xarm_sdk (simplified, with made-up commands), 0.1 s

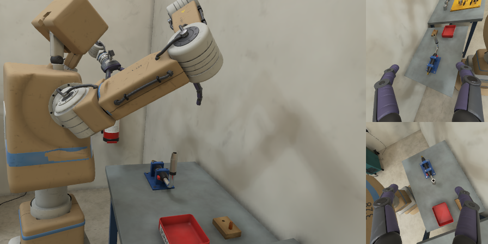R 374 -165 432, 22 52 -83, 77 -61 -18, 124, tips 0 -71 146, 0 70 147. L 342 233 425, 34 -73 -60, -93 -18 -31, 125, tips 0 71 146, 0 -70 147. Base. Camera -127 -883 537, 58 79 -22, 81 -57 10
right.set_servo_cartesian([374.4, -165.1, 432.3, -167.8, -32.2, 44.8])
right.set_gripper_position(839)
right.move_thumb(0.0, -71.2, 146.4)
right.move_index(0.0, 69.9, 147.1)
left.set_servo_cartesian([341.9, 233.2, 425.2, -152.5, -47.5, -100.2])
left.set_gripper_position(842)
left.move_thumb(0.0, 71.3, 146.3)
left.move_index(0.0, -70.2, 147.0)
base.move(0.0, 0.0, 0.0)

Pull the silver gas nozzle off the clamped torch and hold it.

right.set_servo_cartesian([371.1, -170.9, 422.1, -166.2, -28.7, 40.3])
right.set_gripper_position(709)
right.move_thumb(0.0, -60.4, 145.9)
right.move_index(0.0, 59.2, 146.6)
left.set_servo_cartesian([347.7, 209.2, 409.3, -155.3, -47.5, -99.5])
left.set_gripper_position(701)
left.move_thumb(0.0, 60.0, 146.3)
left.move_index(0.0, -58.5, 146.9)
base.move(0.1, 0.0, 0.0)
